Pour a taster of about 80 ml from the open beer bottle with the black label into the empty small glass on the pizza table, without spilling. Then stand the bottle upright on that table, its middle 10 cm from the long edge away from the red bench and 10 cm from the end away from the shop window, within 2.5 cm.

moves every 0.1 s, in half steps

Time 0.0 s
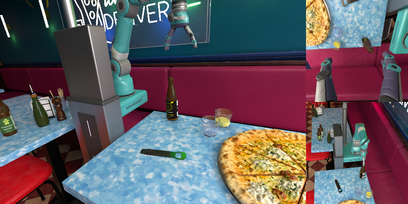C519 R528501423500600500413500550106t500437622i510562623m490562623e473453459

Rt500501500i500499500m500499500
R501502502501498502500t500509500i500491500m500491500
R503506501499494503500t500509502i500496501m500496501
R505512502501488506500t500518504i500487503m500487503
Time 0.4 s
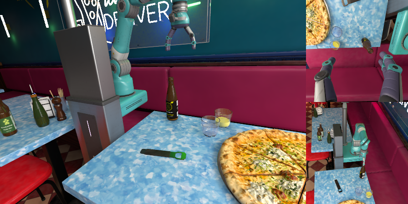C519 R528501423499600500412499548099t500443623i510556624m490556624e474453459

R507520505503480510500t500502499i500497499m500497499
R508526507502472513500i500499499m500499499
R511530508501468515500t500495497i500501498m500501498
R512532510503466514500t500501500i500498500m500498500
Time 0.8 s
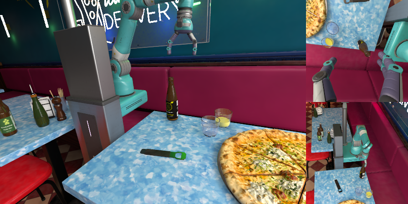C519 R530507425488599500405489528092t500446623i510553624m490553624e479455458

R513534512504466516500t500520502i500484502m500484502
R510532511504466516500t500501500i500501500m500501500
R510532511504466516500t500510500i500494500m500494500
R508532512506466517500t500491498i500507498m500507498
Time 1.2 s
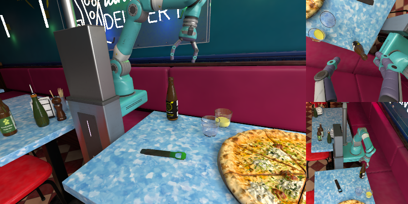C519 R532514427477597499403477502076t500456624i510546625m490546625e485459457

R509532513506466517500
R511532512506466517500
R509532513506466517500t500496499
R506530512508466516500
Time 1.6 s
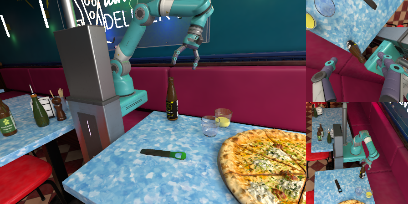C519 R534521430465593496409465476089t500448622i510551623m490551623e492463457

R506530512508466516500
R507530514508468516500
R508530516508468516500
R507530514509468518500
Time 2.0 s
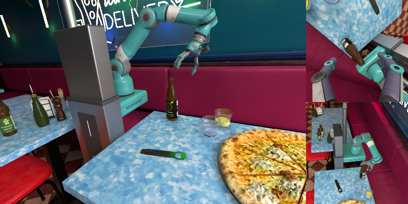C519 R535527433456590492421458456090t500447622i510552623m490552623e498467458

R507530514509468518500
R507532514509468518500
R505530515509468518500
R504530516510468520500
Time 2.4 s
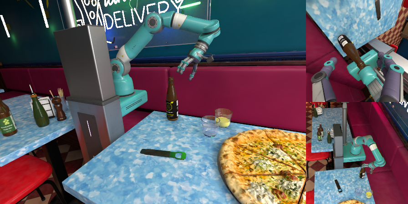C519 R536533436447584487441452436090t500447622i510552623m490552623e504473460

R504530516510468520500
R504530516512470519500
R504530516512470519500
R505530518513470520500
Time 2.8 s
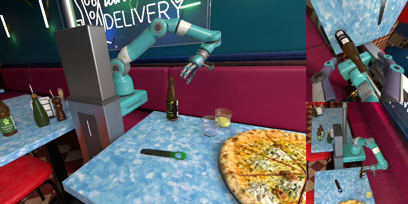C519 R537540439439576480465451420090t500447622i510552623m490552623e509478463

R503530519511470521500
R502528517511470521500
R502528517513472520500
R501530520513472520500
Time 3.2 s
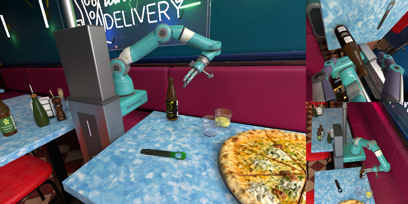C519 R537546443432567471494456411090t500447622i510552623m490552623e514484466

R500530518512472523500
R500528518512472523500
R500528518514472522500
R500530518514474522500
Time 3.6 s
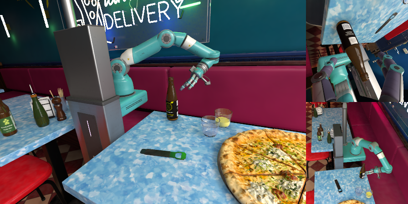C519 R537552446428559463517464408090t500447622i510552623m490552623e518491470

R498530519513474525500
R498528519513474525500
R497528520513474525500
R497528520513476525500
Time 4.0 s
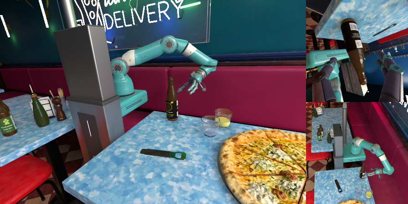C519 R536559451426548453543480412090t500447622i510552623m490552623e521498475

R497530520513476525500
R497528517511478526500
R497524515510480524500
R497518513508486516500
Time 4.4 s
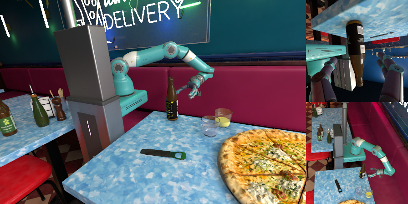C519 R536564454426539445559496419090t500447622i510552623m490552623e523505480

R497512508505490511500
R497506504
R499502503501498502500
hold
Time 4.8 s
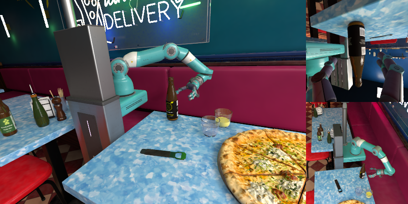C519 R536565455427537443561500421090t500447622i510552623m490552623e523507482

hold
R499500498t500501500i500499500m500499500
R492504493t500502500i500498500m500498500
R482510487t500505500i500496500m500496500
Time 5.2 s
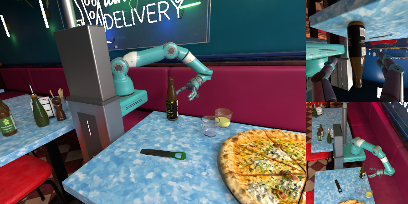C519 R534566454427537443561500421087t500449622i510551623m490551623e523506481

R469516478t500506501i500497501m500497501
R460520471t500516501i500489501m500489501
R457520468t500502500i500496500m500496500
R460516469t500499499i500497499m500497499
